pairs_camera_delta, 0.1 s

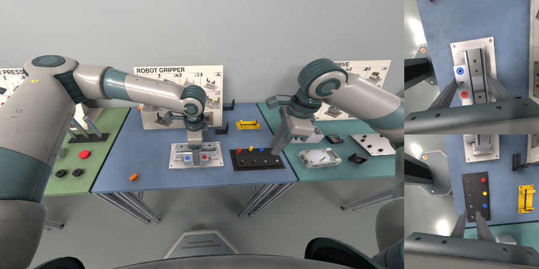R 267 49 496, 0 67 74, 20 -73 66, 26. L -26 80 573, 0 67 74, -5 -74 67, 83. Base. Camera 517, 0 -67 -74

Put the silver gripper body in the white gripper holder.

R: position x=+0 y=+0 z=+0 | L: position x=+1 y=+2 z=+2 rotation rx=+0.2 ry=-0.2 rz=+0.0 grip=-10 | base forward=+0 left=+0 turn_left=+0.0
